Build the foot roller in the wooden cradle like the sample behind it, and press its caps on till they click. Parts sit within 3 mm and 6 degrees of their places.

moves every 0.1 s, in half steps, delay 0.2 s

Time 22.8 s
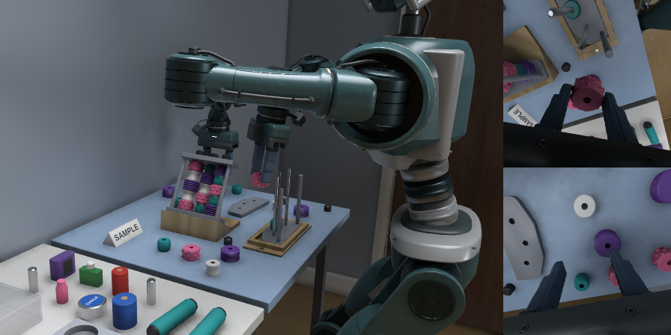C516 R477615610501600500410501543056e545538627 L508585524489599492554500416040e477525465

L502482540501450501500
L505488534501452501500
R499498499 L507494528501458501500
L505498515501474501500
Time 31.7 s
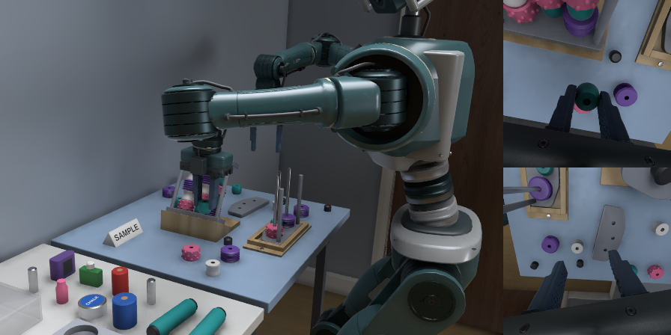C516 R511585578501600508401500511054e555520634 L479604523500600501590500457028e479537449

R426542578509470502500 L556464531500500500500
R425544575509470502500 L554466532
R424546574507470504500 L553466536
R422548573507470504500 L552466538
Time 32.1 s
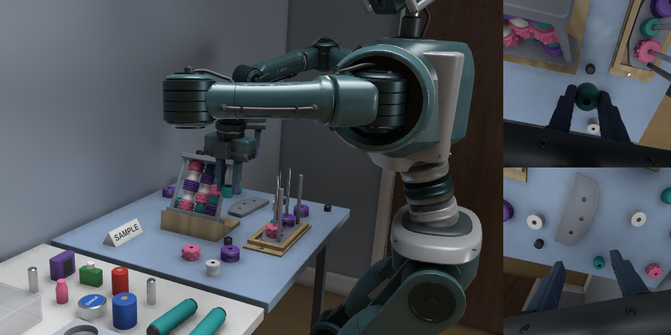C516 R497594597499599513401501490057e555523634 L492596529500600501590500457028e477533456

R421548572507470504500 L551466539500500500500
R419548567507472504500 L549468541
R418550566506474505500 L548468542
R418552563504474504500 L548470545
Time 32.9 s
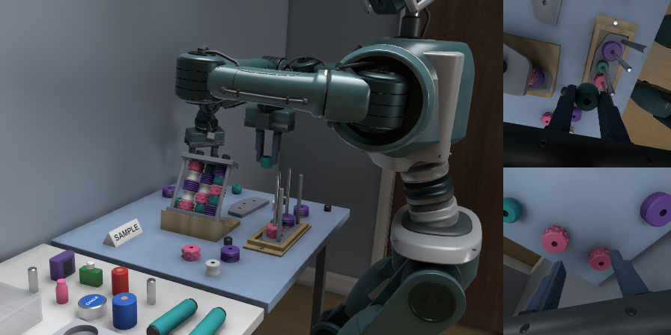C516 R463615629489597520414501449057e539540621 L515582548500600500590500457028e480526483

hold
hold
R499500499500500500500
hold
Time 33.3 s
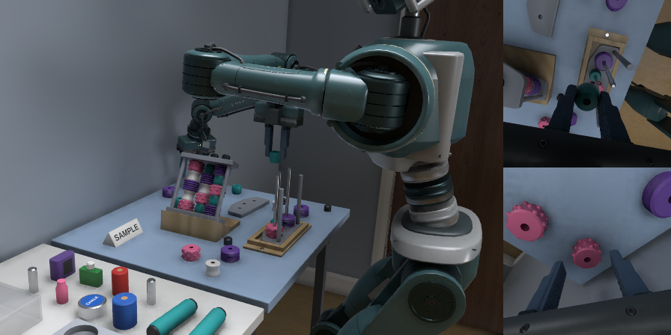C516 R458620633485597521418500443057e537543619 L518581551500600500590500457028e481526486

hold
R496518504 L525502496
R495534509 L548504494
R496534507 L546506496
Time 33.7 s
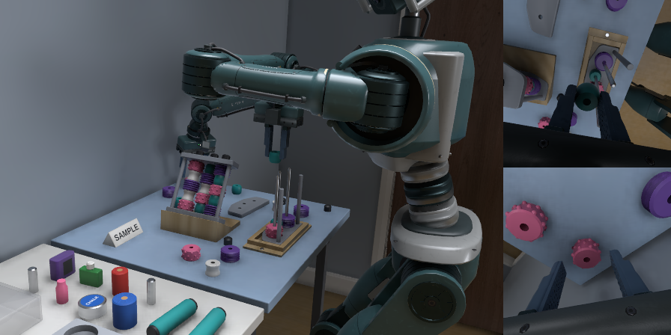C516 R458620633485597521418500443057e537543618 L518581551500600500590500457028e481526486

R498522506500500500470 L531506495
R497512503 L515508498
L506512500
L500518500
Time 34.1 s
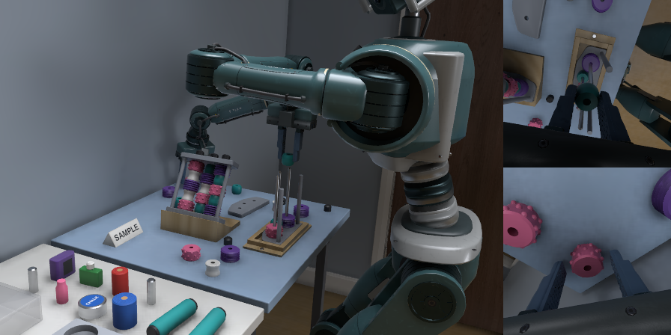C516 R457626634486597521418500443052e535547615 L527582550500600500590500457028e482526489

L500522500
L500532500
L500544500
L500558500
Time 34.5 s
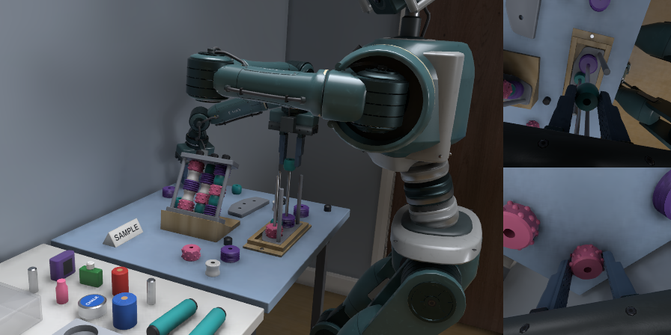C516 R457626634486597521418500443040e535548614 L527586550500600500590500457028e482529490

L500566500
L500562500
L500552500
L500538500
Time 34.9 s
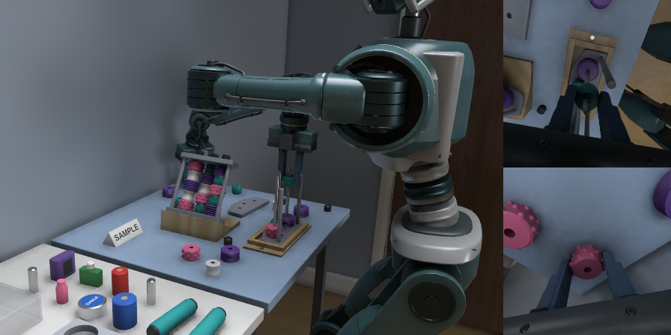C516 R457626634486597521418500443040e535548614 L527597550500600500590500457028e483534490

L500528500500500500511
L500514500
hold
L500500500
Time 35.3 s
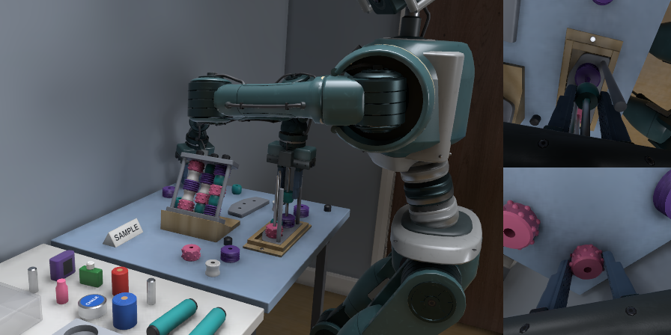C516 R457626634486597521418500443040e535548614 L527606550500600500590500457033e483539491

hold
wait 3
R510476485500506500500 L500468500
R523452467500512500500 L499434499
R537438450500518500500 L494410495500498500500
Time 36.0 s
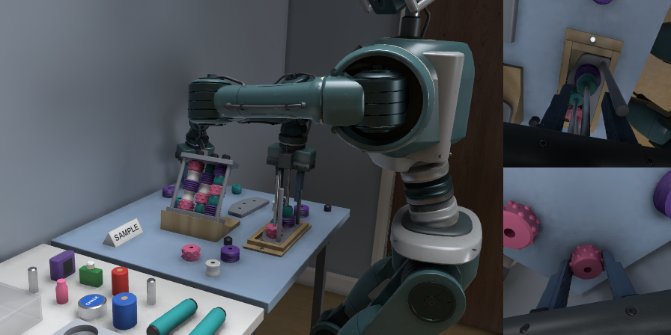C516 R457626634486597521418500443040e535548614 L527607550500600500590500457039e483539491

R547442435500522500500e524444537 L484406485500494500500
R552446429501524499500 L465420464500490500500
R555448426500526497500 L447442442500490500503
R555452426499528499500 L436472427500488500500
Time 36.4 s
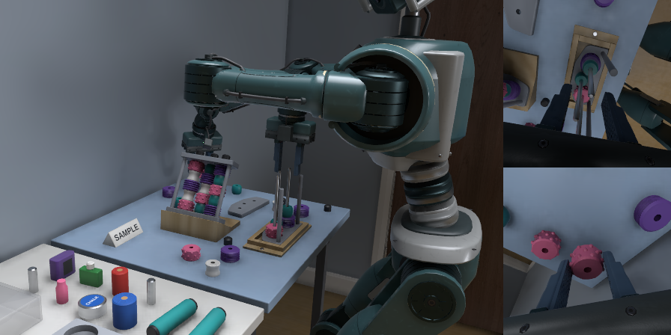C516 R465614622488596523411500455040e541537623 L525587548500600501592500460039e482530488

R555452423499528499500 L433494422500488500500
R556454421499528499500 L435512419499488499500
R556454421500530497500 L438526419499486499500
R556456421501530499500 L441536419500486500500
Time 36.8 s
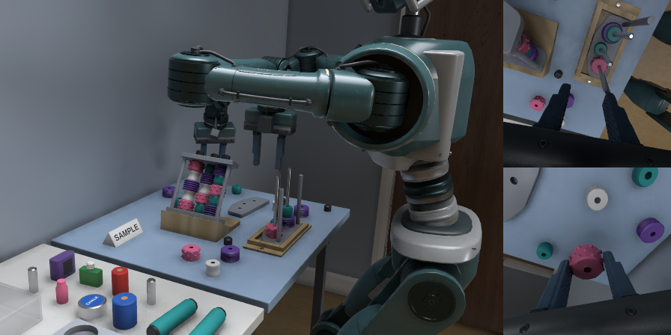C516 R477603606493597525403500474040e544529626 L511583532500600501595500468042e477526468

R556458419500530500500 L444544421500486500500e518518398
R556460419499530499500 L447552424500486500500e524516406
R557462420500530497500 L452558428500488500500e529524413
R556462419500530497500 L455562431500488500500e531526423
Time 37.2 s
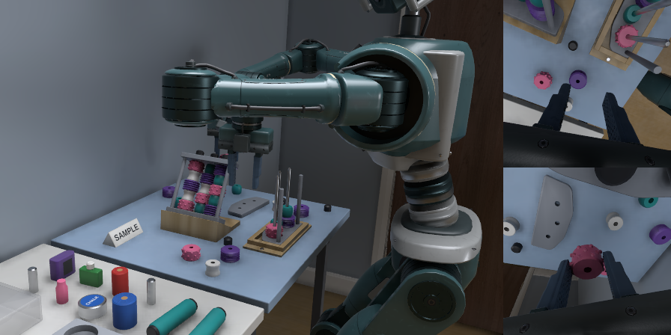C516 R490593587499597526400499499040e542523624 L497593513501600501598500479042e480531439

R554464417500530500500e475480468 L459568432500486500500
R554468417500530500500e474478463 L465574434500488500500
R556468416500528500500 L471576439500488500500
R557472414499526499500 L484570454500490500500
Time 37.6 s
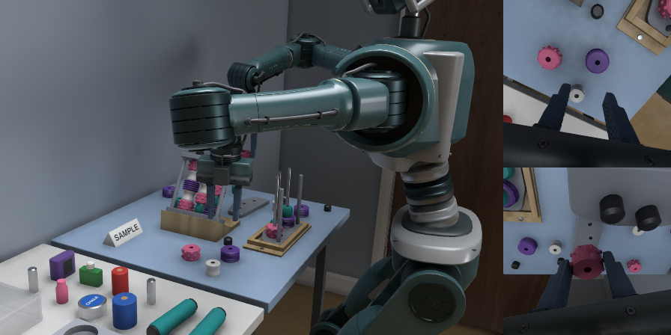C516 R500586571504597526402499518040e539520620 L488605500501600501599499488042e485535427

R551476415499524499500 L494554471500492500500
R542484428499522499500 L499530486499494501500
R531490444500520500500
R515496468500514500500 L501500501
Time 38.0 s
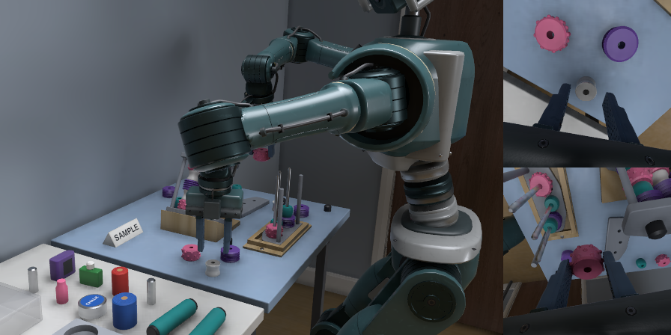C516 R512580552510597524407500537040e531516609 L485619490500600500600500495042e491541419

hold
hold
hold
R520502486 L498522496
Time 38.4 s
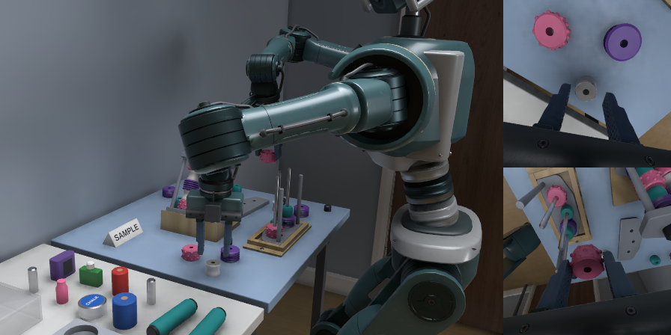C516 R514580547511597523410500543040e529515606 L485619490500600500600500495042e491541419

R539506471 L498544493
R538508469 L500542494
R526508480 L499526499503500500473
R512510492 L500512500
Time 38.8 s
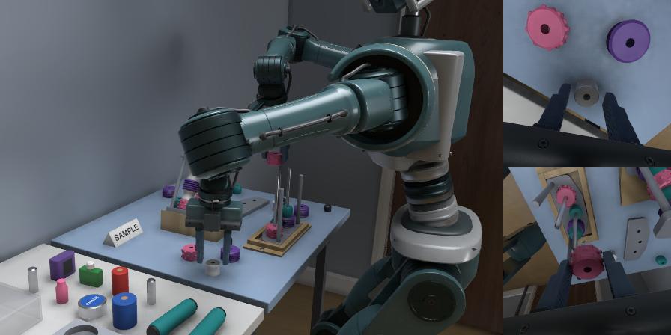C516 R519581543511597523410500543040e528515604 L485625489500600500600500495042e491543420

R503514497 L499504499500500500500
R499518499
R500524500 L500500500
R500532500
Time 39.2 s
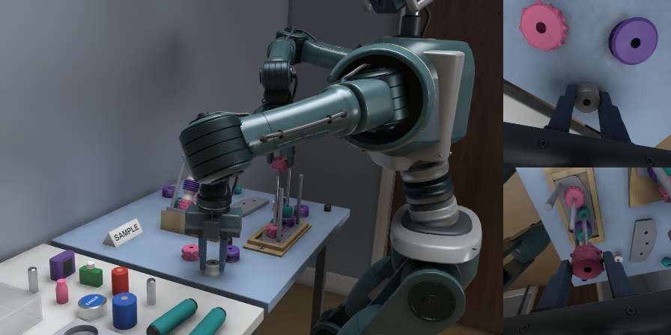C516 R521583542511597523410500543040e527517602 L485627489500600501600500495028e491544420

R500542500
R500556500
R500564500
R499560499
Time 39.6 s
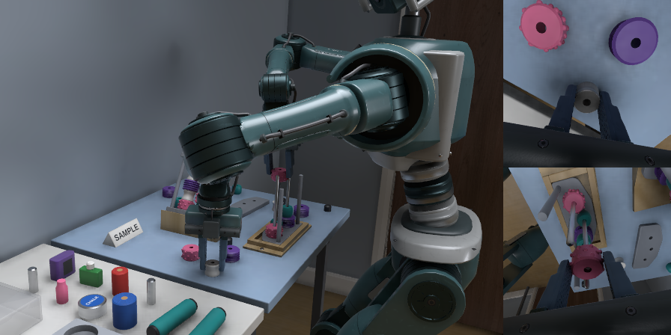C516 R521591542511597523410500543040e526520601 L485627489500600501600500495028e491544420

R499550499
R501538499
R501526499500500500511
R499514499
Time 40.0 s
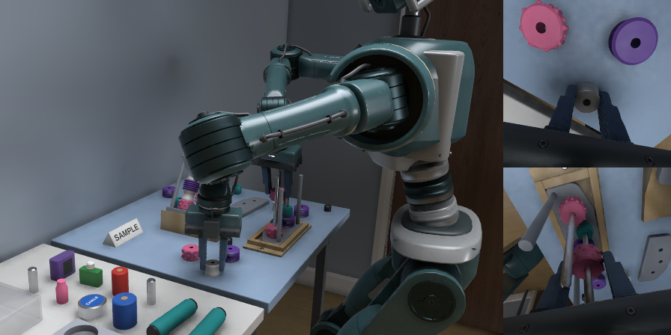C516 R521603542511597523410500543040e525528600 L485627489500600501600500495028e491544420

hold
hold
hold
hold
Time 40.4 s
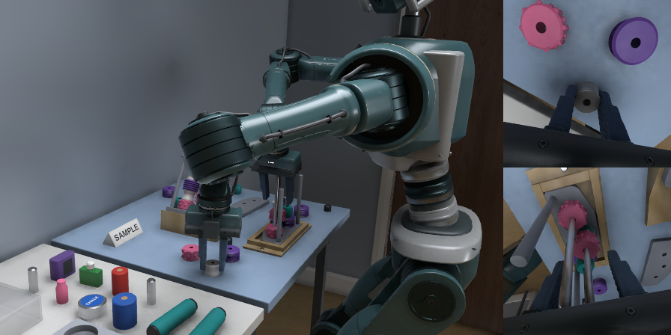C516 R521606541511597524410500543051e524530599 L485627489500600501600500495028e491544420

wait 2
R501468501 L501484501
R500432503 L505468507500502500500
R501410508499500501500 L511458518500506500500
R500406521496500502500 L516460530500508500500
R492416549496500502500 L519460536499508501500
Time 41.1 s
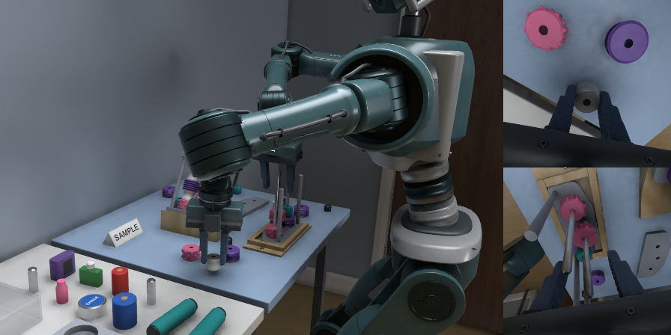C516 R521594542511597523410500543051e526523602 L486622491500600501600500493028e491542420

R483438573496500502500e550462573 L519462538499508501500
R473468588493500502500e559480579 L522464538500510500500
R466494596493500502503 L522464538500510500500
R461514596496500502500 L521464537499510499500
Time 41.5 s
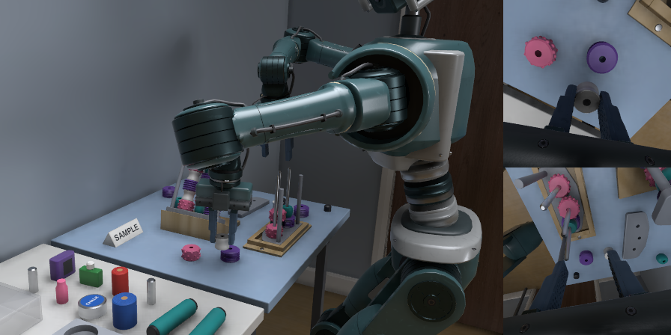C516 R519581553509598520410500543051e533516612 L490614498500600500599500488028e488541424

R458524593495500503500 L519464538500510500500
R456532592495500503500 L519464538500510500500e480480541
R455536591495500503500 L521464540500510500500
R454540588495500503500 L522464538500510500500
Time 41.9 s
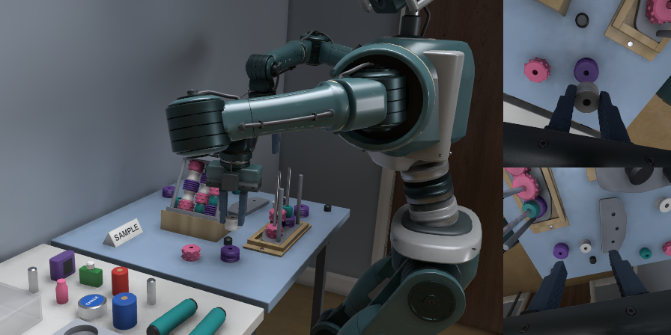C516 R509585576507599514410500543054e548520629 L495606507500600501598500479028e482538434

R451542585495500503500 L522464538500510500500
R450542584493500505500 L521466537500510500500
R450544581493500505500 L519466538500510500500
R450546581495500503500 L521464540499510499500
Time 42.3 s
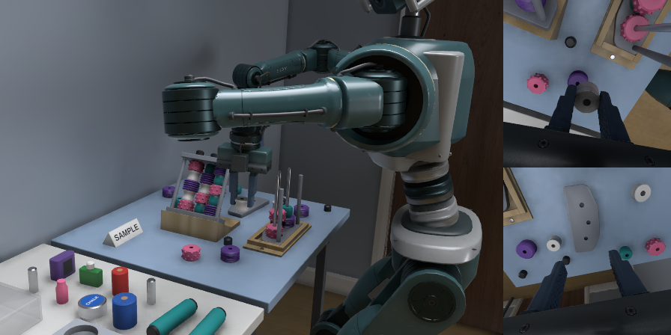C516 R501592593506599510410501543054e554524634 L500599515500600501596500473028e480535442

R448548580495500503500e500518500 L521464540500510500500
R447550578493500505500 L519464538500510500500
R445552574493500505500 L519464538500508500500
R446556570495500503500 L521464540500508500500
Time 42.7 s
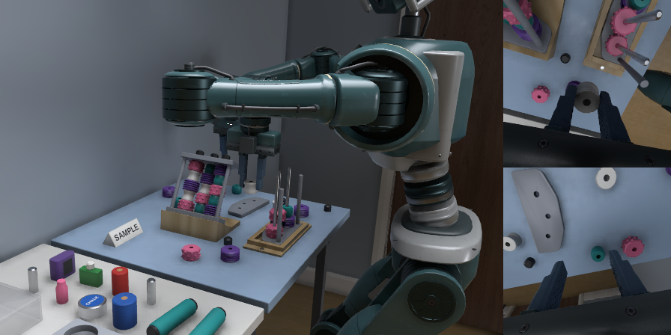C516 R490602611503600505410501543054e556530636 L504591523500600501594500465028e478532452

R449560564496500504500 L521466537500508500500
R459558546496500504500 L516470530500508500500
R473550527495500503500 L513478525500508500500
R486528509 L507488514
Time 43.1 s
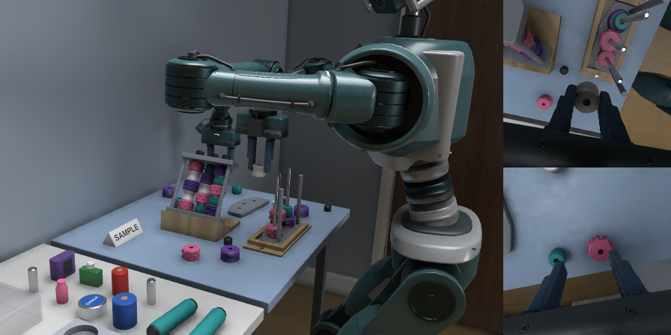C516 R480615626501600502410500543054e552537632 L509583532500600501592500460028e477528462

hold
hold
hold
R500520500 L527504497
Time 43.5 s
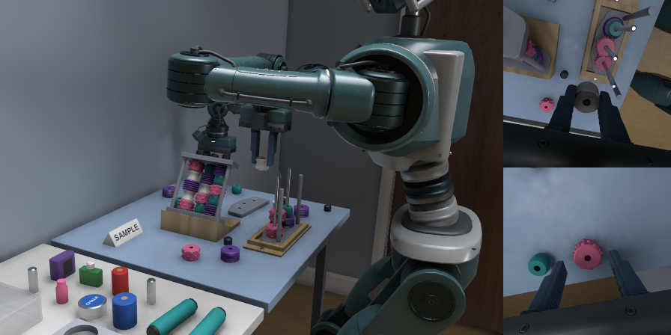C516 R478620628500600500410500543054e549541630 L510581534500600501590500457028e477526466

R501536501 L549506493
R501536501 L546504493
R500520500501500501473 L531504495
R499510499 L515508498
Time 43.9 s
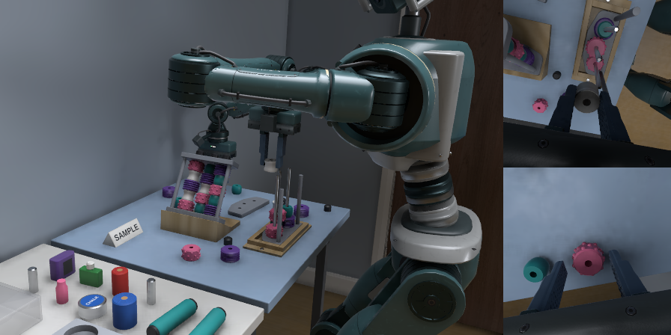C516 R478625629500600500410500543054e548544629 L517582533500600501590500457028e478526469

R500504500 L506514500
L501518499
L500524500
L500534500
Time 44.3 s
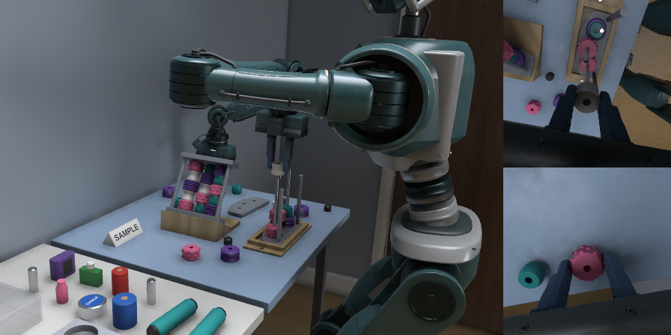C516 R478627629500600500410500543040e548545628 L519584533500600500590500457028e478527470

L500544500
L500556500
L500564500e500530500
L500562500e501528501
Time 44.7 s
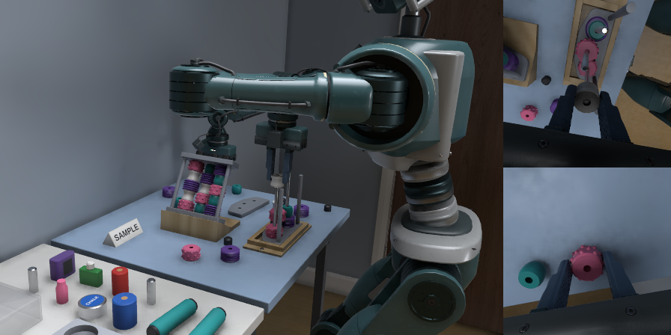C516 R478627629500600500410500543040e548545628 L519592533500600500591500457028e478531470

L500552500
L500540500
L500528500501500499511
L500514500
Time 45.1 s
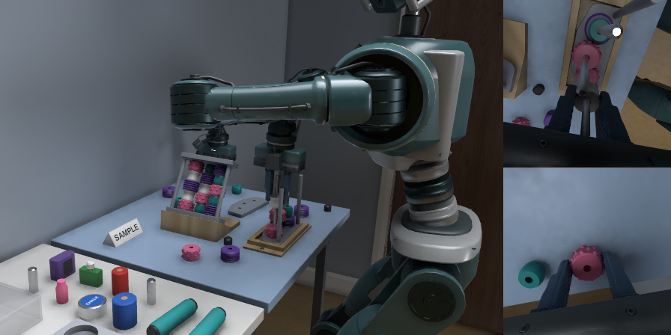C516 R478627629500600500410500543040e548545628 L519604533500600500591500458028e478538471

L499504501
hold
hold
hold
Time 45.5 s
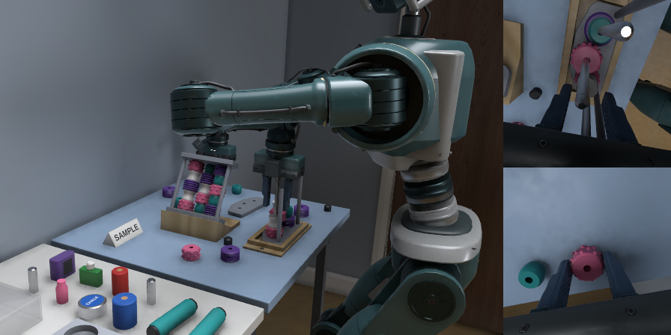C516 R478627629500600500410500543040e548545628 L519607533500600501591500458039e478540470

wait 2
R510476485 L500468500
R522450469 L501436499
R534436447 L502412489499500501500
R542440428 L499410480499500501505
R547444416 L467428471
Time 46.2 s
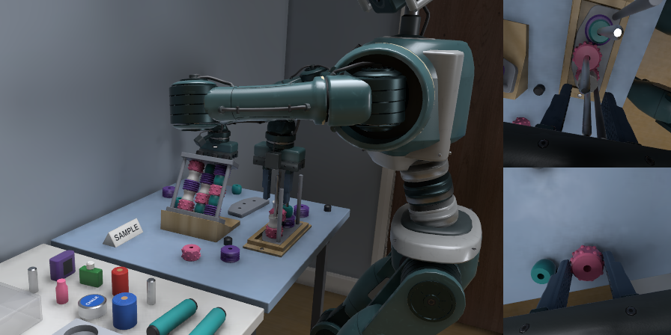C516 R480622625499600500410499543040e551541631 L519600533501600501591500458039e478537470

R549446415 L435456464500500500512
R547446413 L414486461
R547446413 L406506465499500499504
R547448413500498497500 L403518465
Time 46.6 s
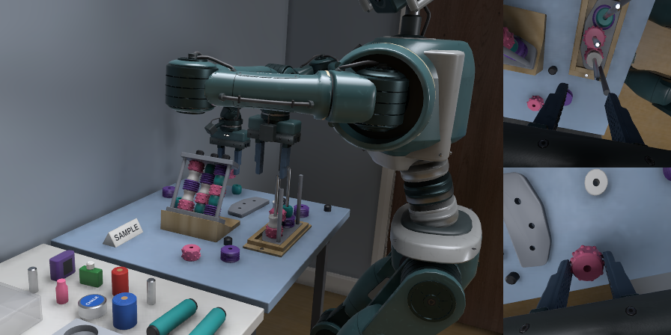C516 R489609609499600500410499543040e557534636 L513585527500600501590500457052e477528461

R547448413e490470494 L402522466
R550450413e485466490 L403526468
R551452415 L407528469
R553452413 L424528478
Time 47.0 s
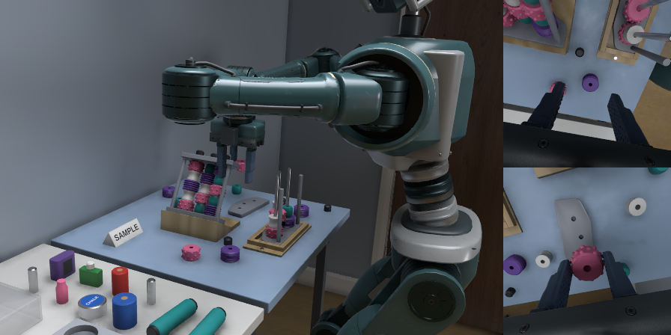C516 R499598590500600500409500542040e557529636 L492588519501600500590499457056e479530445

R553452413 L441524488500498503500
R554454414 L469516496
R553458416 L490506499
R547468429
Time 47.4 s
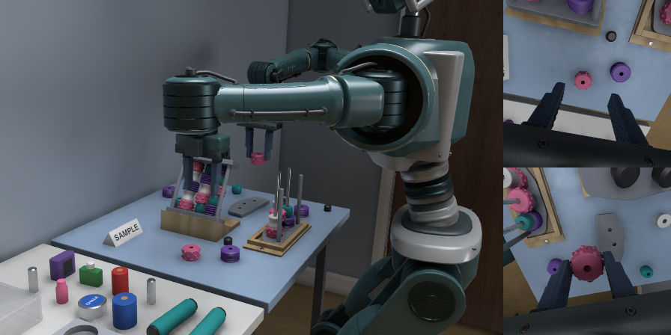C516 R511586569500600500409500542040e550522631 L474594514500600500591500458056e480533440

R536482447
R520492472
R506498490
hold
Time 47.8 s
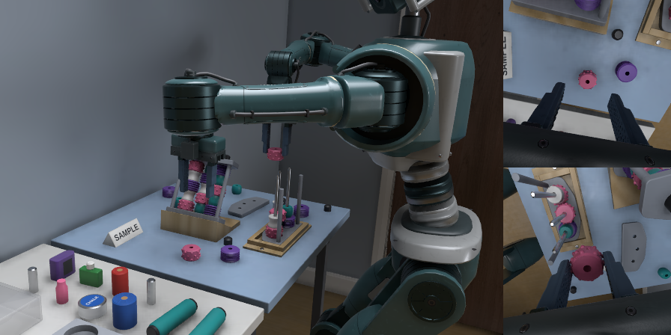C516 R520580555500600500409500542040e544519625 L474595514500600500591500458056e480533440

hold
R519502485
R538506472
R538506472
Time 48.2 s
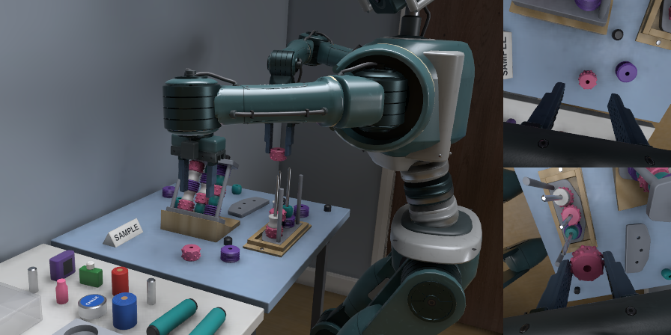C516 R520580554500600500410500543040e544519625 L474595514500600500591500458056e480533440

R524506481
R511510491
R504514496
R501518499
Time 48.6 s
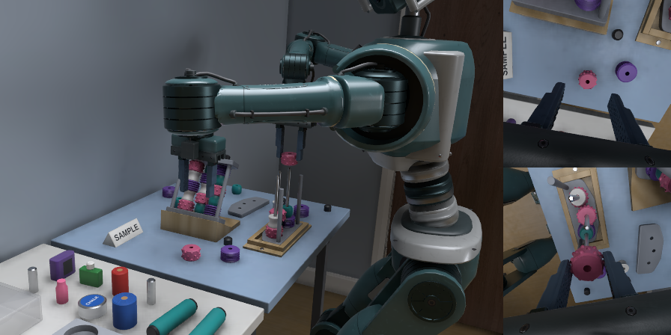C516 R527582549500600500409500542040e541519623 L474595514500600500591500458056e480533440

R500524500
R500534500e496512499
R500546500
R500560500
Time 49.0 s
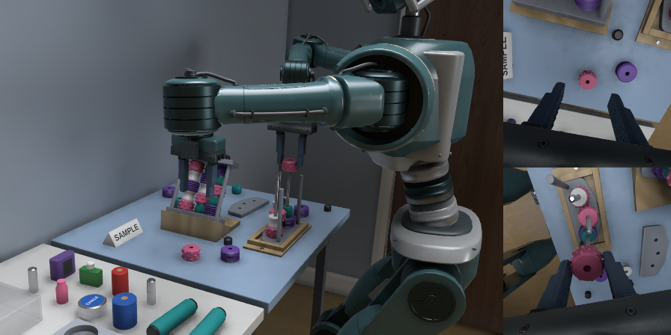C516 R527587549500600500409500542040e540521622 L474595514500600500591500458056e480533440

R499570499
R499564499
R499554499
R500542500
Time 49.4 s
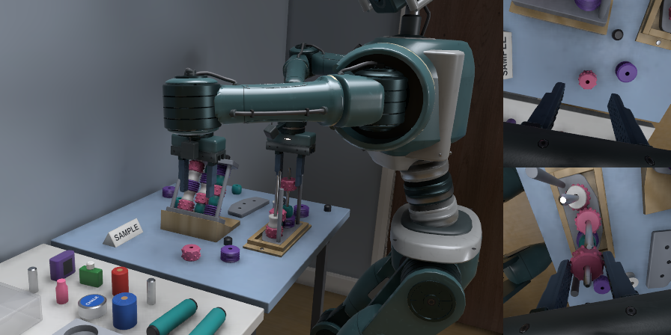C516 R527599549501600500409501542040e539527621 L474595514500600500591500458056e480533440

R500530500500500500511
R499516499
hold
hold
